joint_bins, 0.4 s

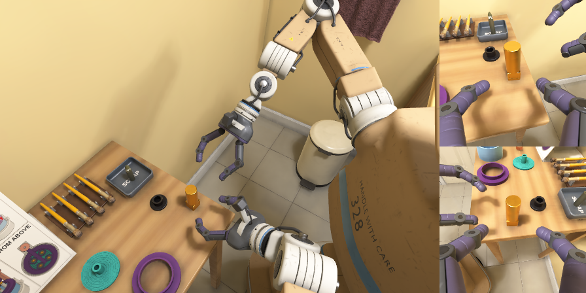R joints -17 110 25 140 -27 -5 -160, 407 -234 107, 57 54 -62, 69 -72 1, 64, tips 0 -41 146, 0 40 146. L joints 100 1 -94 114 -50 -51 -130, 411 -127 74, 60 -64 -48, -73 -68 0, 62, tips 0 40 146, 0 -39 147. Torso joints 331. Base. Camera 417 152 666, -5 -63 -78, -100 7 1

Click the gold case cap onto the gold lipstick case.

done
